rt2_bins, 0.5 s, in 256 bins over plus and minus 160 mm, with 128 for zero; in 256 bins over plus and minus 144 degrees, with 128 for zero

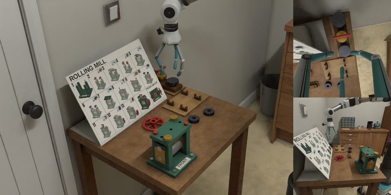R 599 -427 111, 0 0 -100, -90 -44 0, 66, tips 0 -39 200, 34 20 200, -34 20 200. Base. Camera 198 1083 972, 28 -79 -54, -95 -30 -6

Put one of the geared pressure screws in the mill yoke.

0 129 124 127 128 128 128 159 128 128 128 128 128 128 128 128 128 128 128 128
